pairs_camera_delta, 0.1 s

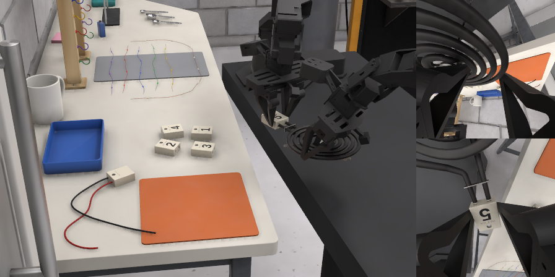R 140 -42 1209, -4 84 54, -82 28 -50, 35. L 186 20 1082, -49 62 61, -56 30 -77, 42. Camera 639, 0 -87 -49

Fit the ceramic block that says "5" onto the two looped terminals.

R: position x=-2 y=+0 z=-1 rotation rx=+0.0 ry=-2.2 rz=-1.1 grip=-10 | L: position x=+1 y=+0 z=+1 rotation rx=+0.5 ry=-0.4 rz=-0.4 grip=-11
